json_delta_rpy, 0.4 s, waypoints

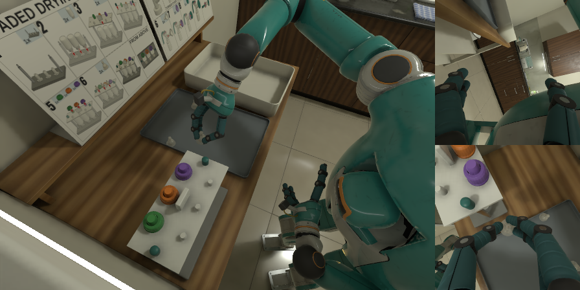R 467 -234 168, 40 29 -87, 61 -79 2, 9, tips 0 -16 145, 12 5 146, -12 15 146. L 159 -140 45, -31 -94 -12, -40 1 92, 126, tips 0 75 145, 12 -74 147, -12 -74 147. Base. Camera 472 116 630, -8 -56 -82, -100 8 4

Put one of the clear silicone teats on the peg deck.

{"right": {"position": {"x": 55.2, "y": 80.4, "z": 96.2}, "rotation": {"roll": -1.3, "pitch": -0.2, "yaw": -13.6}, "grip": 0.00, "thumb": {"thumb_x": 0.0, "thumb_y": 3.0, "thumb_z": -1.1}, "index": {"index_x": 0.0, "index_y": -1.8, "index_z": -0.9}, "middle": {"middle_x": 0.0, "middle_y": -4.0, "middle_z": -1.0}}, "left": {"position": {"x": 0.2, "y": 0.1, "z": 0.3}}}
